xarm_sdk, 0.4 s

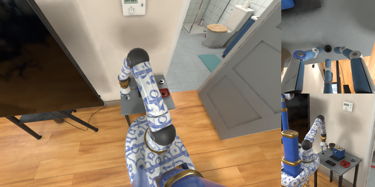R 512 84 709, 0 0 -100, -61 80 0, 37, tips 0 -26 147, 23 13 147, -23 13 147. Base. Camera 7 127 1477, 53 -19 -83, -34 -94 0
arm.set_servo_cartesian([512.2, 84.1, 709.0, 179.9, -0.2, -142.7])
arm.set_gripper_position(219)
arm.move_thumb(0.0, -26.3, 146.9)
arm.move_index(22.8, 13.5, 146.6)
arm.move_middle(-22.8, 12.8, 146.6)
base.move(0.0, 0.0, 0.0)

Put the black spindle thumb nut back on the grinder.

arm.set_servo_cartesian([512.7, 83.9, 684.7, 179.9, -0.2, -142.2])
arm.set_gripper_position(221)
arm.move_index(22.9, 13.0, 146.4)
arm.move_middle(-23.0, 12.8, 146.7)
base.move(-0.1, 0.0, 0.0)
